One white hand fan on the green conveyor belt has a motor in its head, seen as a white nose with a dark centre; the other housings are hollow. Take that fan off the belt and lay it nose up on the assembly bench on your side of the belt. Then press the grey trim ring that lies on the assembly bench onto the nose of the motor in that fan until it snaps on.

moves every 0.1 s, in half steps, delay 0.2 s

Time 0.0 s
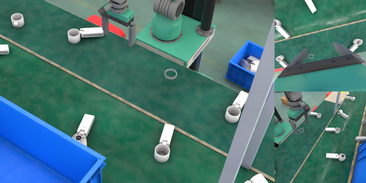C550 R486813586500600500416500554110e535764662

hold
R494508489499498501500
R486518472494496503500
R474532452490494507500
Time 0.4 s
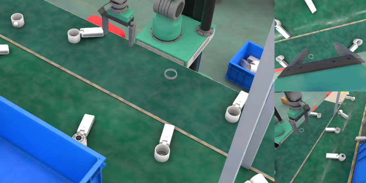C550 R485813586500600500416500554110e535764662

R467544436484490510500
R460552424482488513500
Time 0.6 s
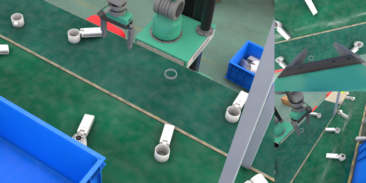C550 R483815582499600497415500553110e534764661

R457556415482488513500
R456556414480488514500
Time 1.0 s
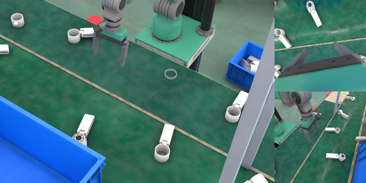C550 R475826566491599486411499546110e531767655

R457556412477486511494
R457556412477486509500
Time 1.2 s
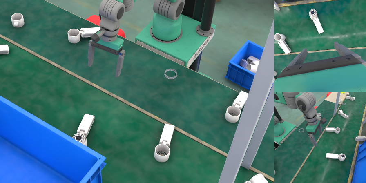C550 R471832557487597479409497542110e529768652

R457556410475488506496
R457556410473486504500
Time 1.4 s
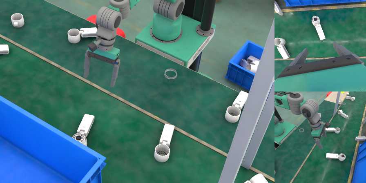C550 R466838548485595471407497537104e526770648

R459556411475486506496
R462556414475486506500
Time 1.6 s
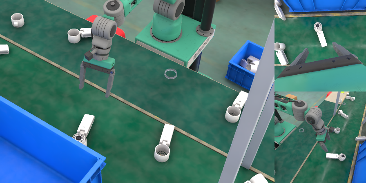C550 R462844539485592463406498533100e522774644

R464560414473486504497
R470564425477490503500
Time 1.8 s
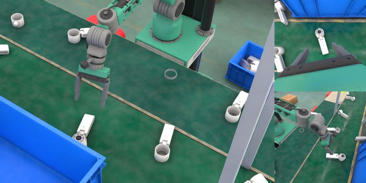C550 R458850530486588455404499528096e518778639

R476566439
R484556456
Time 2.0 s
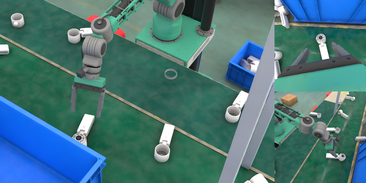C550 R454856521487584447403500524093e513783635

R491542469
R496524484
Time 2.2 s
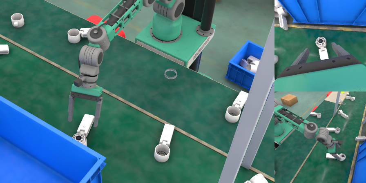C550 R452863515487582445403500523093e510788630

R499508493
hold
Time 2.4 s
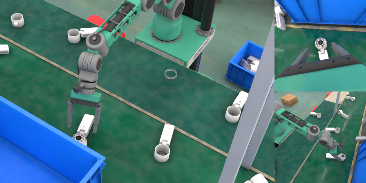C550 R451867513487582445403500523093e508792627

R500498500
hold
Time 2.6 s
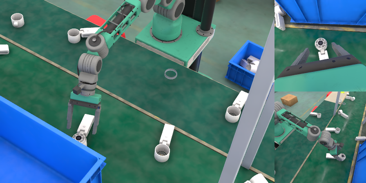C550 R451868512487582444403500523093e508793627

R497504497500498500494
R494520486
R491540475500500500487
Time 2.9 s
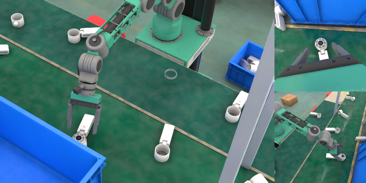C550 R451868512487582444403500523093e508792627

R489556463
R486558460500500500483
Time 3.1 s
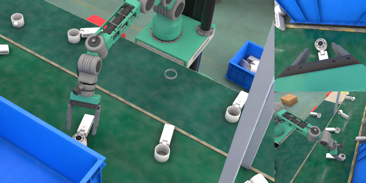C550 R450869511487582444402500522093e507794626

R489550466
R493536476499500501460
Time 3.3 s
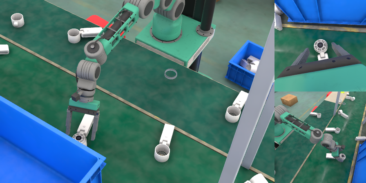C550 R449875508487582444403500522088e506799622

R496516487499500501460
R497508494499500501460
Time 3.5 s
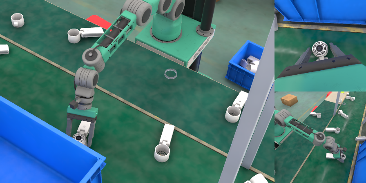C550 R448881504488582445402500522076e504805619

R500500497499500501460
R501502499500500500490
